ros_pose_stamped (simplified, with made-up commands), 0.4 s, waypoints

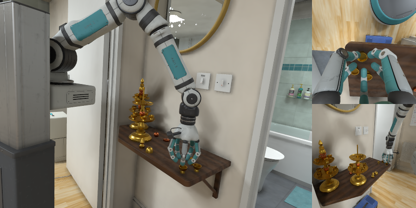R 283 -481 57, 0 1 -100, 95 32 0, 40, tips 0 -28 146, 27 -9 146, 16 23 147, -17 23 147, -27 -8 147. Base. Camera -397 -694 384, 87 46 -16, 48 -87 9
pose: {position: {x: 0.2832, y: -0.4812, z: 0.0568}, orientation: {x: -0.584, y: -0.812, z: -0.004, w: 0.002}}
gripper: {position: 0.0402}
thumb: {thumb_x: 0.0000, thumb_y: -0.0280, thumb_z: 0.1464}
index: {index_x: 0.0270, index_y: -0.0086, index_z: 0.1465}
middle: {middle_x: 0.0164, middle_y: 0.0228, middle_z: 0.1467}
ring: {ring_x: -0.0167, ring_y: 0.0227, ring_z: 0.1468}
little: {little_x: -0.0269, little_y: -0.0084, little_z: 0.1467}
base: {forward: 0.0000, left: 0.0000, turn_left: 0.000}

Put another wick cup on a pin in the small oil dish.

pose: {position: {x: 0.2816, y: -0.4866, z: 0.0468}, orientation: {x: -0.585, y: -0.811, z: 0.000, w: 0.000}}
gripper: {position: 0.0394}
thumb: {thumb_x: 0.0000, thumb_y: -0.0276, thumb_z: 0.1459}
index: {index_x: 0.0267, index_y: -0.0087, index_z: 0.1458}
middle: {middle_x: 0.0166, middle_y: 0.0232, middle_z: 0.1468}
ring: {ring_x: -0.0158, ring_y: 0.0220, ring_z: 0.1460}
little: {little_x: -0.0267, little_y: -0.0084, little_z: 0.1464}
base: {forward: 0.0005, left: -0.0003, turn_left: 0.000}
